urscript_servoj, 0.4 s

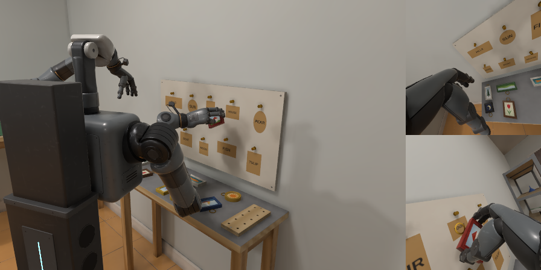R joints 22 12 -25 119 -74 -98 107, 528 -258 359, 87 -42 -27, -27 -85 45, 74, tips 17 2 124, 28 93 125, 6 93 124, -14 43 57. L joints 86 77 -39 103 -95 99 -136, 503 169 435, 0 0 -100, -100 0 0, 96, tips 17 13 122, 29 -106 123, 6 -107 125, -18 -107 121. Torso joints 536. Base. Camera -608 -586 596, 92 30 -26, 32 -95 2
servoj([0.3889, 0.2074, -0.4356, 2.0701, -1.2928, -1.7066, 1.8742]) # right
rq_move(57) # right
set_thumb([0.017, 0.002, 0.124]) # right
set_index([0.028, 0.093, 0.125]) # right
set_middle([0.006, 0.093, 0.124]) # right
set_ring([-0.014, 0.043, 0.057]) # right
servoj([1.4949, 1.3468, -0.6792, 1.7970, -1.6656, 1.7209, -2.3659]) # left
rq_move(0) # left
set_thumb([0.017, 0.013, 0.122]) # left
set_index([0.029, -0.106, 0.123]) # left
set_middle([0.006, -0.107, 0.125]) # left
set_ring([-0.018, -0.107, 0.121]) # left
set_torso([0.536])
set_base([0.000, 0.000, 0.0000])

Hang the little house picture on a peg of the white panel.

servoj([0.4375, 0.2118, -0.3703, 2.0354, -1.2742, -1.7348, 2.1406]) # right
rq_move(97) # right
set_thumb([0.019, 0.027, 0.123]) # right
set_index([0.027, 0.080, 0.125]) # right
set_middle([0.006, 0.082, 0.123]) # right
set_ring([-0.013, 0.043, 0.057]) # right
set_base([0.000, 0.000, 0.0001])
